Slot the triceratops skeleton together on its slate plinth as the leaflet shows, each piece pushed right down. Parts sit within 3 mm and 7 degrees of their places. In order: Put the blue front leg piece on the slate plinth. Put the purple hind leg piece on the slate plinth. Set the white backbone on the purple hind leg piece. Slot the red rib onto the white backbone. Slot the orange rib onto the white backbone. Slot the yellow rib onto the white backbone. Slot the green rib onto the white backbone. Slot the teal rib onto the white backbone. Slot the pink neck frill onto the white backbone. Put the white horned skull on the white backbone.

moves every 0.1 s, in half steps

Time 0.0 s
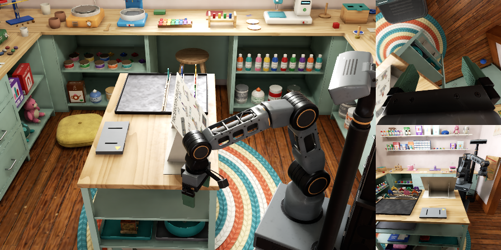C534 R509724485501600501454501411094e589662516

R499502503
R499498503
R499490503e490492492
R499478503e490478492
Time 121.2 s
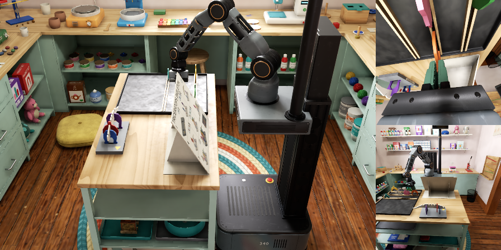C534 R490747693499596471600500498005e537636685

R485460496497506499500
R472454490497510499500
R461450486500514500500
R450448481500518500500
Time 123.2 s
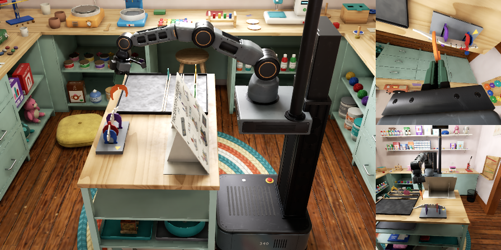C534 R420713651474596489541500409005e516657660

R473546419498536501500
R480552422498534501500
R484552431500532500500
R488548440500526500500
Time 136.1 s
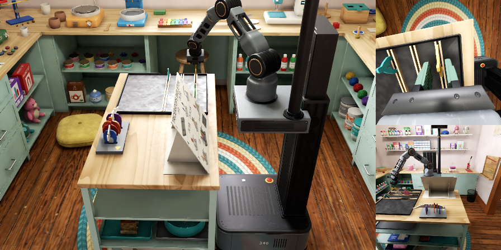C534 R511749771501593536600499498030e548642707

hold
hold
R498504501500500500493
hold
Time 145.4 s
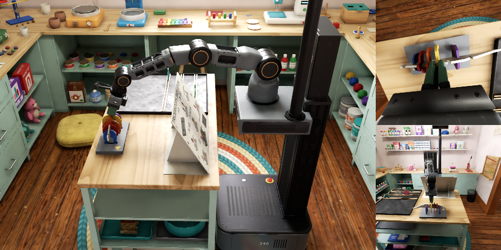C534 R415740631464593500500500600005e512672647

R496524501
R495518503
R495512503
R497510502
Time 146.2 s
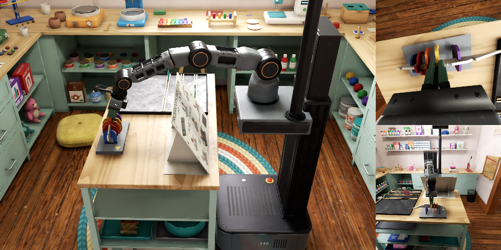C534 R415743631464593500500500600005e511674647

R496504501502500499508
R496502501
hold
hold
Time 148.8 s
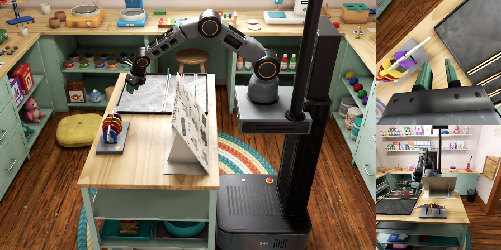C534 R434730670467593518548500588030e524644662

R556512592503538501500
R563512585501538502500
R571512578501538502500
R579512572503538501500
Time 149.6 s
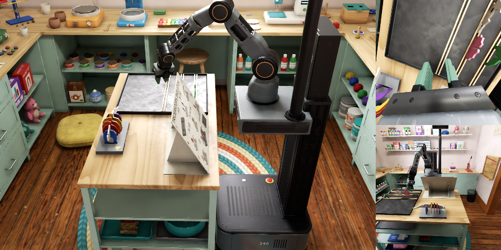C534 R467734701480591536587500549030e537632672

R601512544503536501500
R602514542503538501500
R596516541502536499500
R585516536502532499500
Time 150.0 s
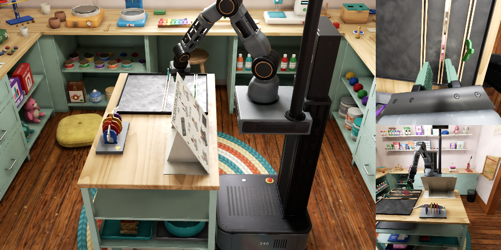C534 R491736711491591542598500520030e544627675

R576516533502528499500
R564516526502524499500
R549516522502518499500
R537516518501514497500
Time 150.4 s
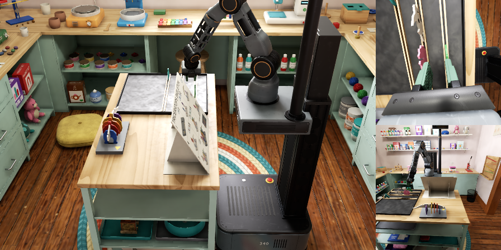C534 R506739716499590543600500503030e548625677

R523514513499510498500
R513512508500506500500
R505510504
hold
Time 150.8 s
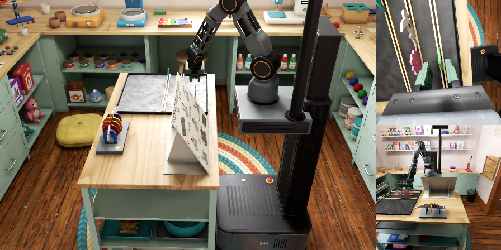C534 R510741718501590544600500498030e548625679

hold
hold
R496508505
R496514505499500498500
R498522504
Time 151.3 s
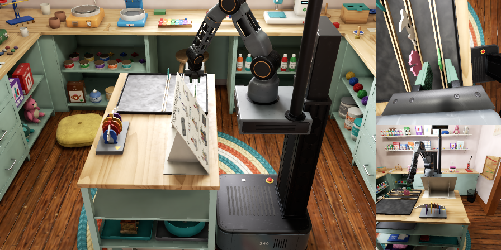C534 R510742718501590543600500498030e547626679

R498528504
R499534506
R499538506
R498534504499500498500
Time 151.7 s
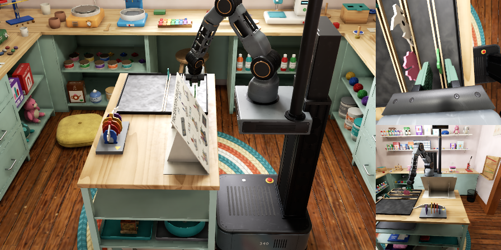C534 R510749719501590543600499498030e543630682

R497528502499500498493
R497520502
R497512502500500500493
R497508502
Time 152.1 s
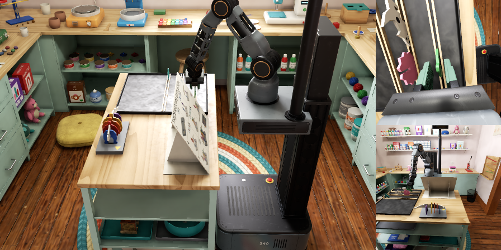C534 R511753719502590543600499498023e540632683

R497504502500500500493
hold
hold
hold
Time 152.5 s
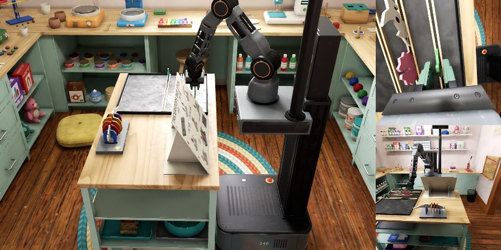C534 R510753719502590543600499498023e540632683

hold
R497504502500500500493
hold
R497502502500500500497
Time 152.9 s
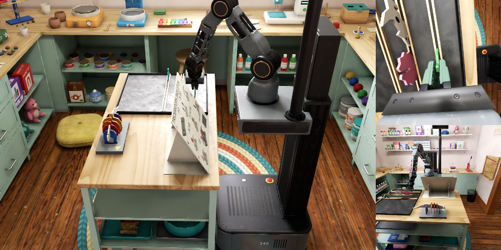C534 R510753719502590543600499498007e540633683

hold
R497502502500500500497
hold
hold
R497500502
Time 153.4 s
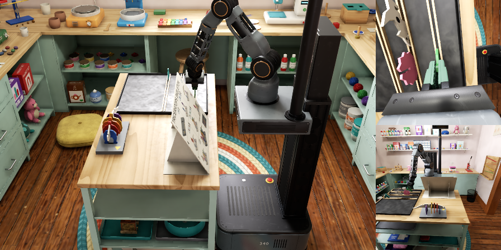C534 R510753719502590543600499498006e540632683

R497494502
R498484501
R497476502
R491468501499498498500
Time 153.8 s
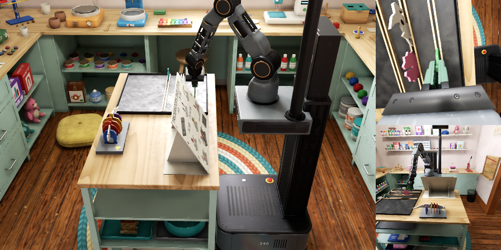C534 R510748719502590543600499498006e542630682

R486460497499496498500
R475452493500492500500
R463448489500486500500
R450446484500482500500
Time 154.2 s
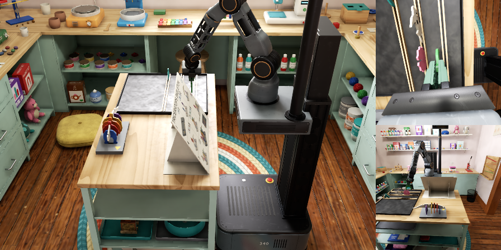C534 R504737717498590543600499506006e548625678

R440444480500478500500
R431446474500474500500
R421448470500470500500
R415458464499466498500
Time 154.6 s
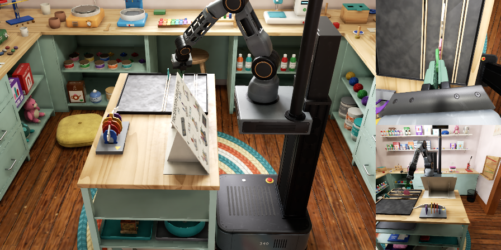C534 R489725710490590542597499526006e550622672

R412466456499464498500
R410472450498462501500
R414478445499462503500
R416484441500464500500
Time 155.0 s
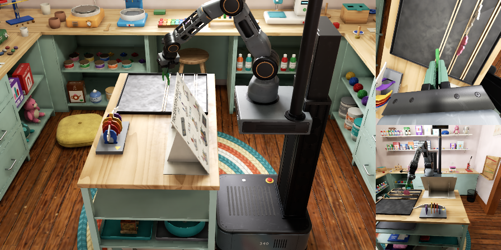C534 R473720700480590538588499548006e547624669

R418488437500464500500
R422494432498462501500
R425498426498462501500
R428502423500462500500
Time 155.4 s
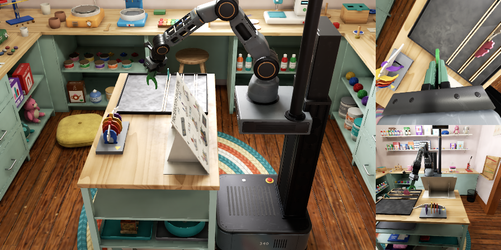C534 R457717685471590531571499570006e541627664

R427502422500462500500
R426504420498462501500
R427504422498462501500
R428504421498462501500
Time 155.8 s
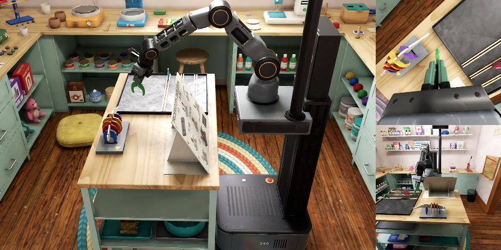C534 R440717666462590520546499589006e533633660

R428504421498462501500
R429506422498464501500
R430508427500464500500
R436516432500468500500
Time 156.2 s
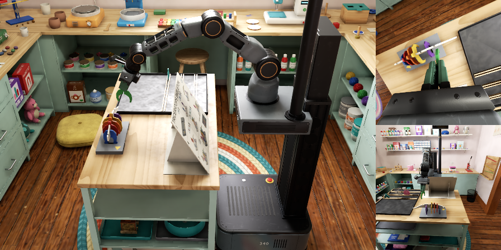C534 R426718649458590510520499598006e525643654

R444524439498472501500
R453530450498476501500
R461532461498480501500
R468536471498484501500
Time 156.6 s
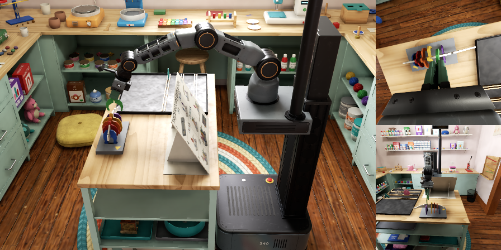C534 R417724638457590502504500600006e518654651

R476536480500488500500
R485536489
R491532497500498500500
R494526502
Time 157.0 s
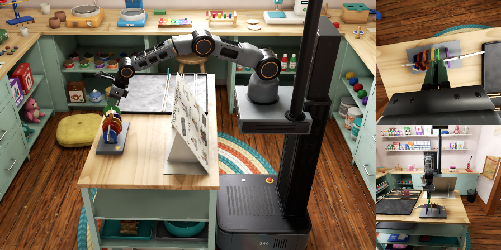C534 R415730636457590500499500600006e515661649

R494520502
R497512502
R497508502
R497506502
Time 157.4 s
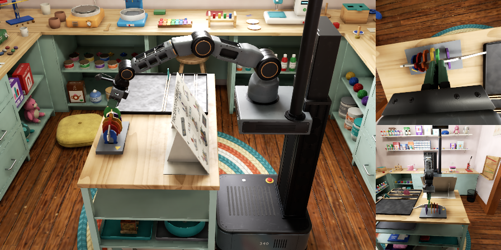C534 R415732636457590500499500600006e514662649

R497506502500500500500
hold
hold
R497506502
R495508503
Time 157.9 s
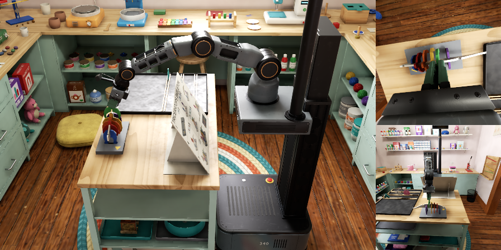C534 R415732636457590500499500600006e514662649

R496512505
R495514506
R495514506
hold
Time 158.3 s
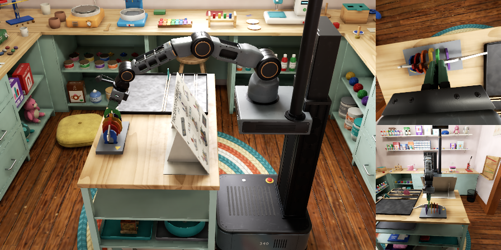C534 R415735637457590500499500600006e514663650

R495506503
R497504502
hold
hold
R497504502
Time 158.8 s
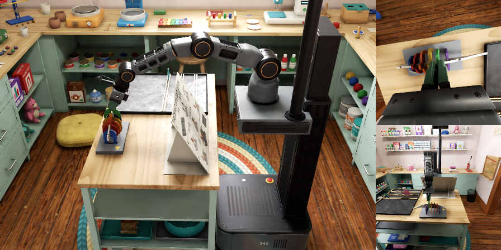C534 R415735637457590500499500600006e514663650

R497506502
R497510502
R497512502
R494516502
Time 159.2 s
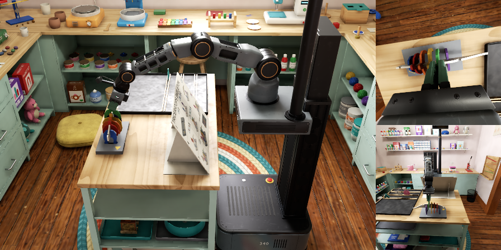C534 R415736637457590500499500600006e514664650

R495520503
R497524502
R497526502
R496524501
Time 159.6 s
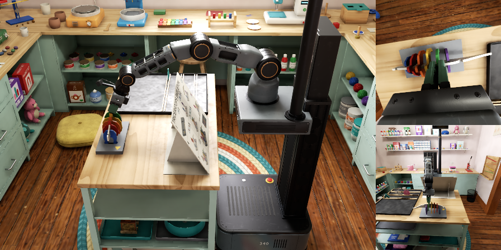C534 R414740637457590500499500600006e513666650

R496522501
R497518502
R497514502
R497510502
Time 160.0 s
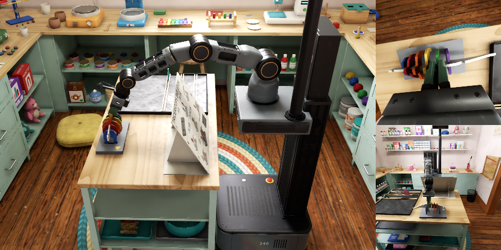C534 R414743637457590500499500600006e512668650

hold
hold
R497508502500500500510
R497504502500500500507
hold
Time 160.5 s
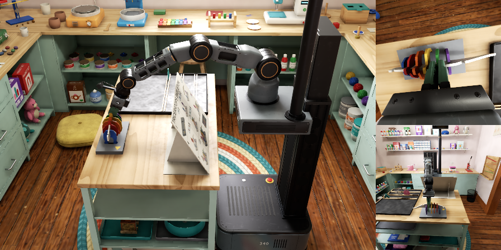C534 R414743637456590500499500600006e513667650

hold
hold
hold
hold
R497500502
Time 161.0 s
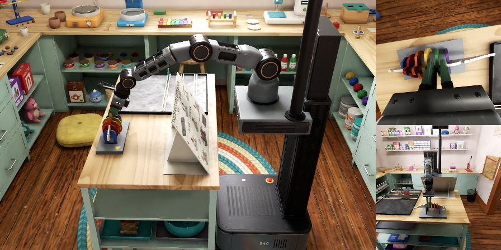C534 R415743637456590500499500600013e513667650

R497494502
R495486503
R497478502
R496472505499504498500
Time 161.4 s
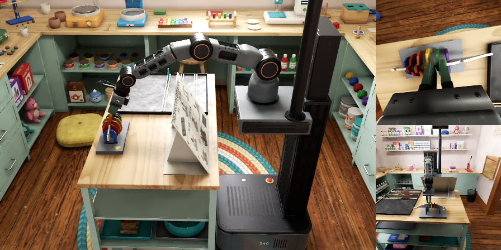C534 R414740637456590500499500600013e513665650

R497470507499506498518
R501472512501510497500
R504472517501514497500
R505474521501518497500
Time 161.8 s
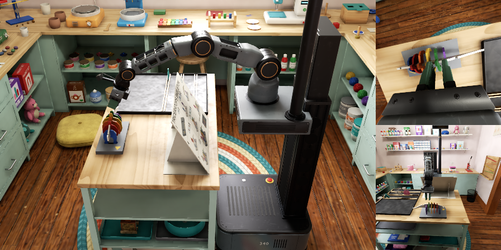C534 R415733639458591503507500600023e515661650

R505478525499522496500
R506486530498528497500
R509494535499532496500
R512502538499534496500
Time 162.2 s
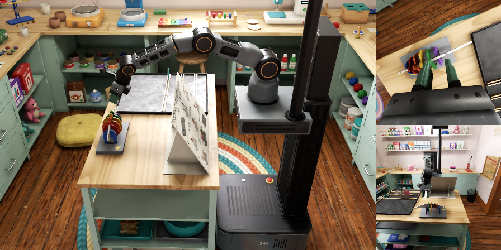C534 R418729645461592511526500596031e516658651

R513506537498536494500
R513508537497538495500
R513508540497538495500
R514508541497538495500
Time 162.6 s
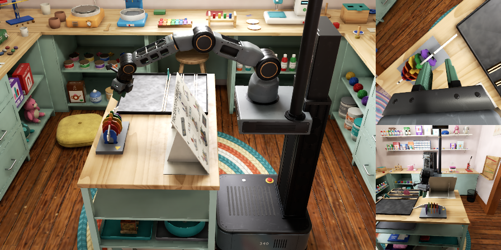C534 R421729652468593519552500586031e516658653

R513508540497538495500
R514510539497538495500
R514508539497538495500
R514508539497538495500
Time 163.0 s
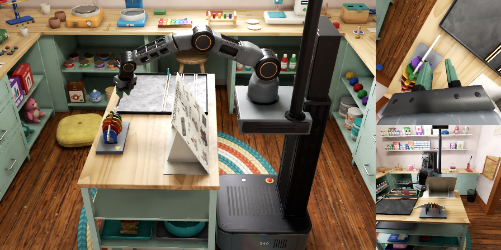C534 R425730661478594524574500568031e515658656

R512508538495538496500
R513508537495536496500
R514508539495538496500
R513508537495538496500
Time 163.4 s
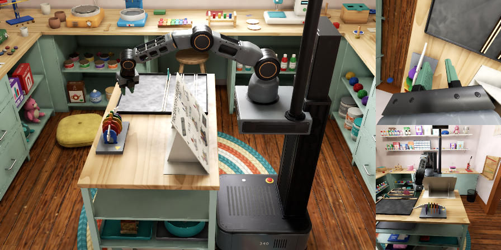C534 R429731668487596526590500545031e515659659

R512508538496538498500
R513508537496538498500
R513508537493538497500
R513508537494538499500
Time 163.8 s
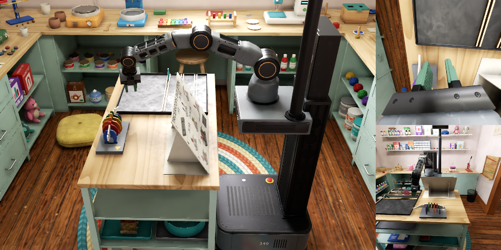C534 R433732676496597525598500518031e514661663

R512508538494538499500
R513506537494538499500
R512508538494536499500
R511508536494536502500
